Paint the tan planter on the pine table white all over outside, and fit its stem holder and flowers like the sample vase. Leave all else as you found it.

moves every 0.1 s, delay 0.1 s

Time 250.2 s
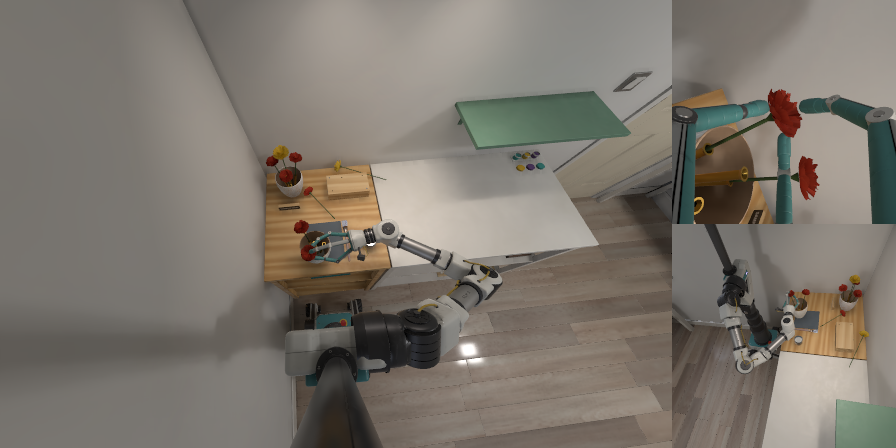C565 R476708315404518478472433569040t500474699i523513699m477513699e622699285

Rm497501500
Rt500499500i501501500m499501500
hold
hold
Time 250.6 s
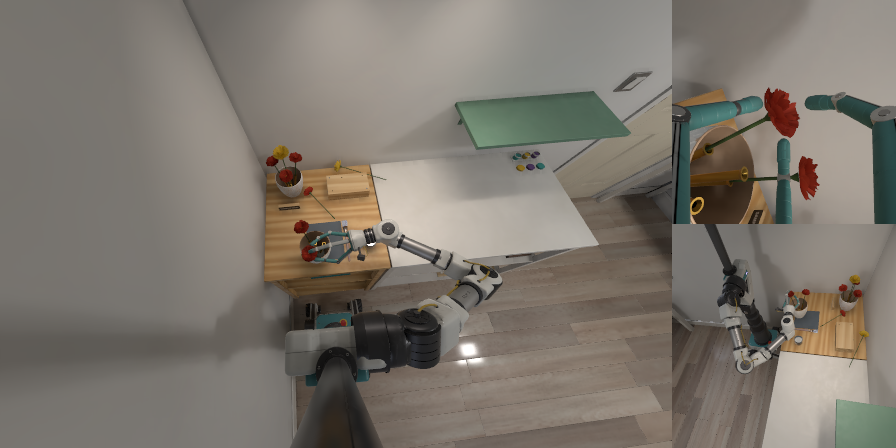C565 R476708315404518478472433569053t500467699i528516700m471516699e622699285

R499499499
R500499499
R501499500
R504498500
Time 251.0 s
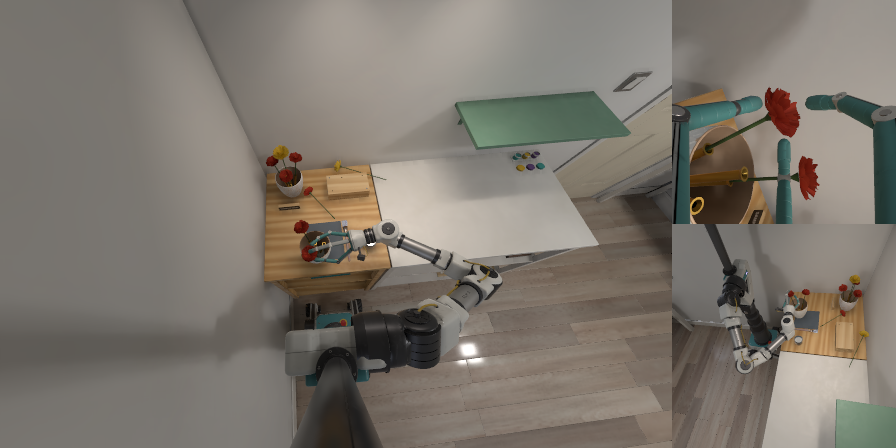C565 R476708315404518478472433569053t500467699i529516699m472516699e622699285

R508497501
R515496502
R524494504
R528494505
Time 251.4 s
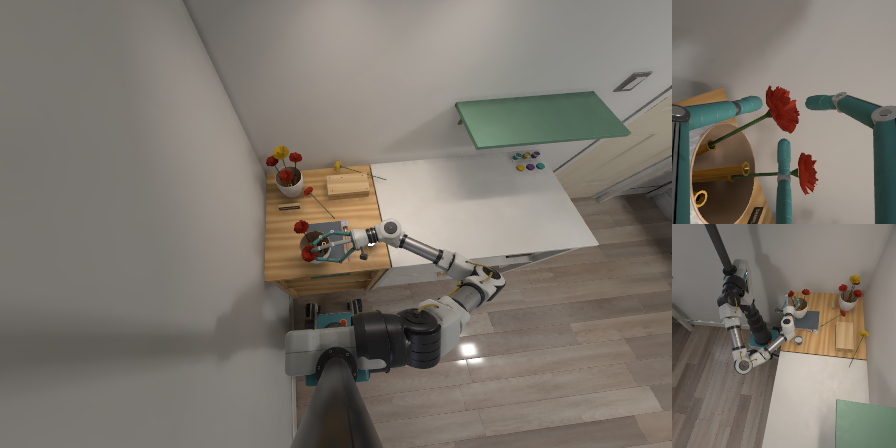C565 R479707316404518478472433569053t500467699i529516699m472517699e624697284

R525494505
R516496503
R507497501
hold
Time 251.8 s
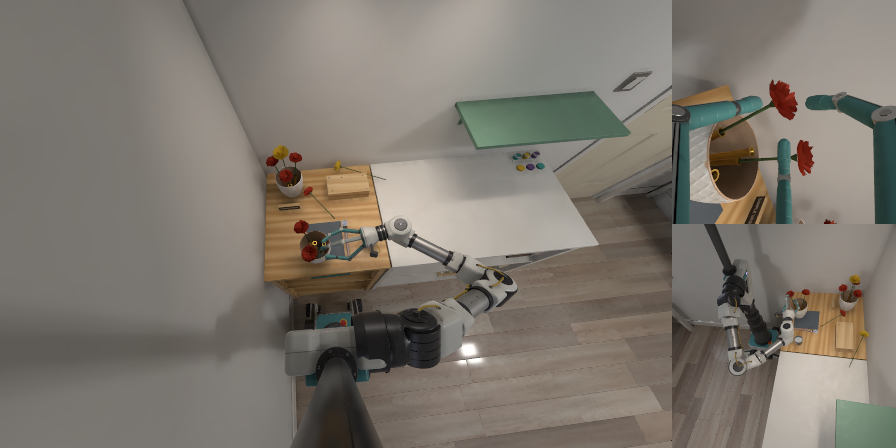C565 R488705318404519478472433569053t500467699i529516699m472517699e628692279

hold
R499499499
hold
hold
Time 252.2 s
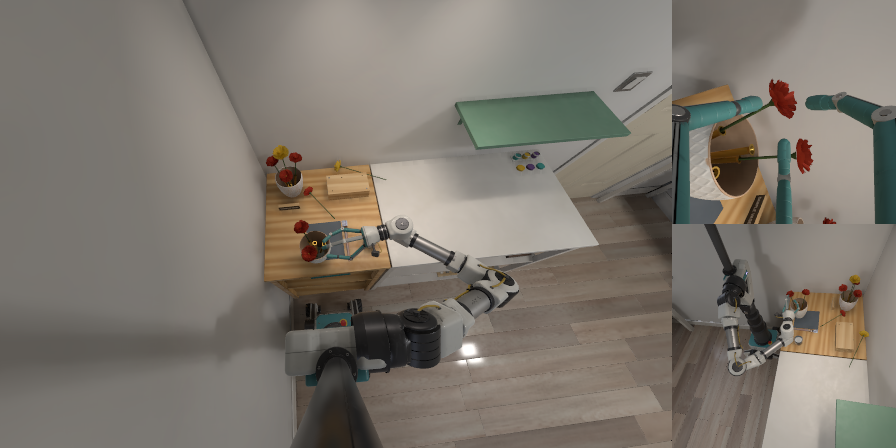C565 R488705318404518478472433569053t500467699i529516699m472517699e628692279

R496503510507500498500t500502500i498499500m502499500
R494508521515499495500t500508500i493496500m507496500
R490513536526496492500t500512500i490494500m510494500
R488516545534493489500t500504499i495497499m505497499
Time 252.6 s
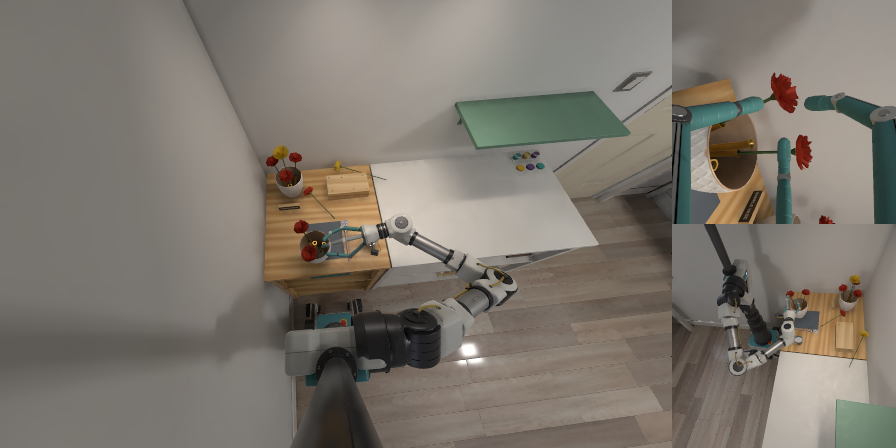C565 R488707321405522479470429564047t500470699i526515699m474515699e627692281

R487516548540490486500t500514496i481489494m519489494
R487516547541488485500t500503500i498499500m502499500
R487515543541486484500t500509498i490494497m510494497
R487514541540484483500t500495502i507504503m493504503
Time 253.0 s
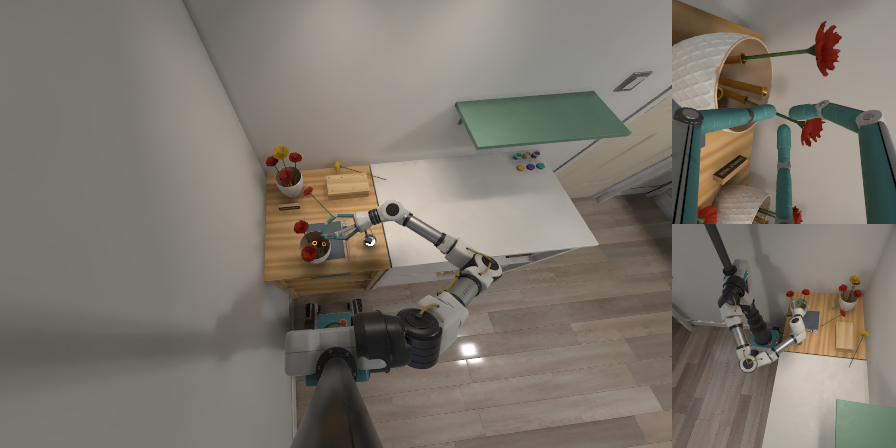C565 R484714337411543484454415525014t500484697i511506696m489506696e619693295

R488513540539482482500t500496502
R488513539537479482500
R488513538535477481500
R487513537534475480500
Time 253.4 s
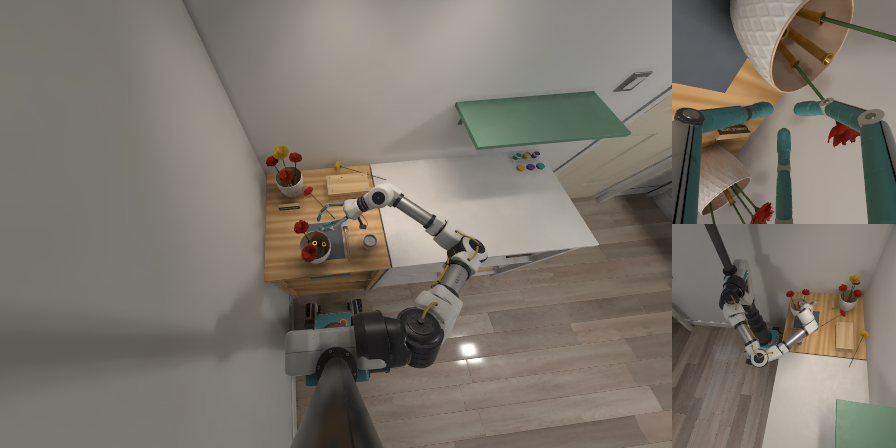C565 R482721352424565491439425475027t500480700i517510699m483510699e609689309

R487512536532474479500
R487513536530472479500
R487513537528470478500
R487514538526469478500
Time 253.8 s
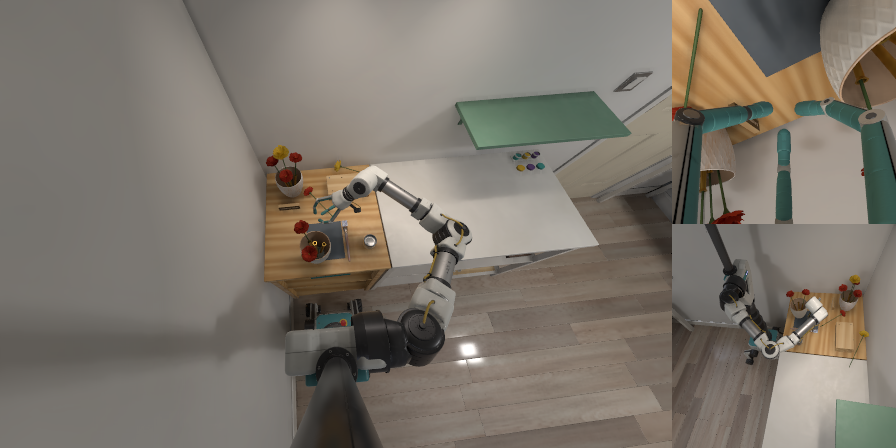C566 R479727365443582499440458432027t500480700i517510699m483510699e595682322

R486515539523468477500
R486516539521467476500
R485518541518466475500
R485520544516465474500
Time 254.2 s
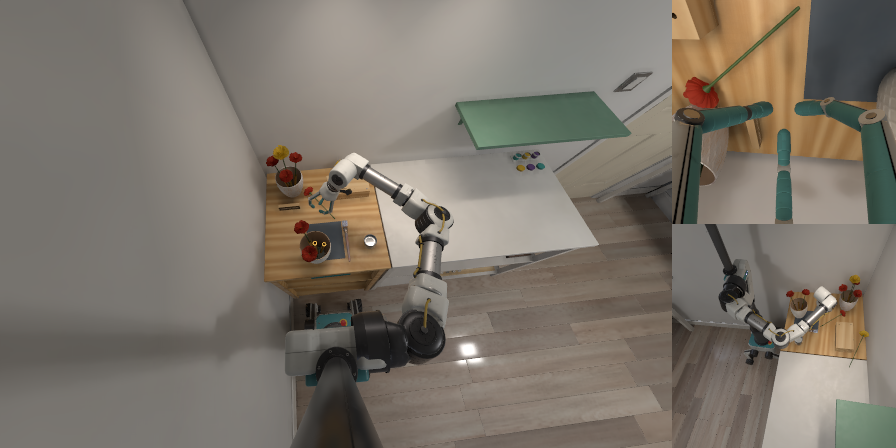C566 R476733380466594507466494406027t500480700i517510699m483510699e578675332

R485525546514465474500
R485529545511467476500
R489530535508476482500
R493528522505486489500
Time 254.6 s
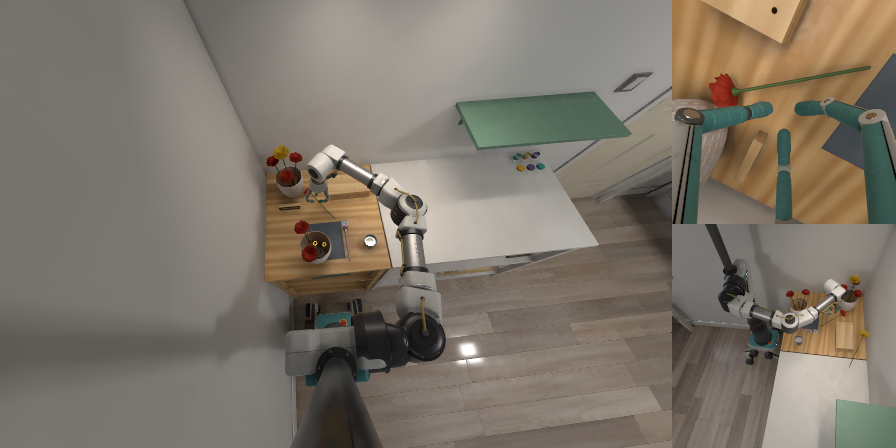C566 R473742396491599513509514401027t500480700i517510699m483510699e555669338

R498519509
hold
hold
hold
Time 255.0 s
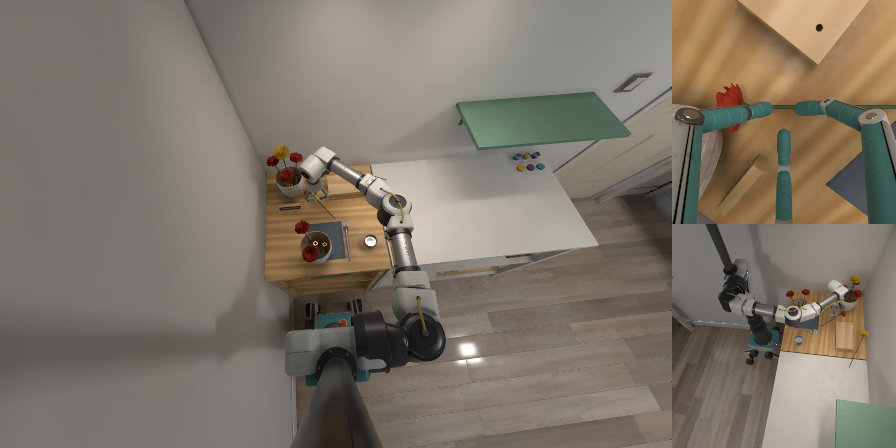C566 R473750402499599517522516404027t500480700i517510699m483510699e547670339

R499499499
R499501499
R499510501
R498520502
